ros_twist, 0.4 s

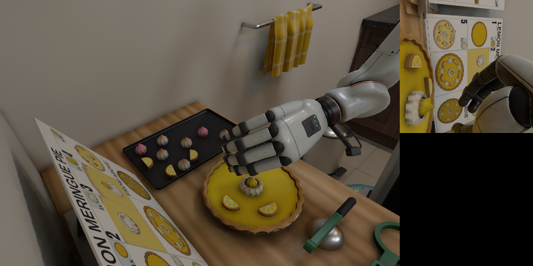R 642 -361 978, 36 -76 -54, 93 24 29, 30, tips 21 41 177, 30 92 178, 6 93 178, -18 93 173, -39 96 155. Camera 991 -121 1370, -56 -57 -60, -68 73 -6

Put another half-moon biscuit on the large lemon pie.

twist: {linear: {x: -0.016, y: -0.126, z: -0.009}, angular: {x: 0.15, y: 0.01, z: -0.86}}
gripper: {position: 0.030}
thumb: {thumb_x: 0.000, thumb_y: 0.000, thumb_z: 0.000}
index: {index_x: 0.000, index_y: 0.000, index_z: 0.000}
middle: {middle_x: 0.000, middle_y: 0.000, middle_z: 0.000}
ring: {ring_x: 0.000, ring_y: 0.000, ring_z: 0.000}
little: {little_x: 0.000, little_y: 0.000, little_z: 0.000}
